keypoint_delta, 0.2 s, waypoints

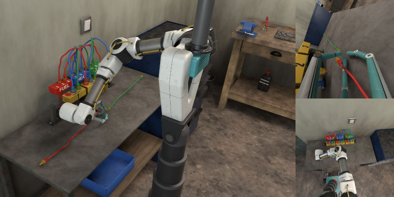R -161 908 1279, 42 50 75, -25 87 -43, 16, tips 0 -15 199, 12 6 199, -13 7 199. Base. Camera 929, 4 53 85, 100 -8 0

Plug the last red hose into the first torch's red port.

R500500500507477512493523488t500488500i511507501m485509499 B500500500
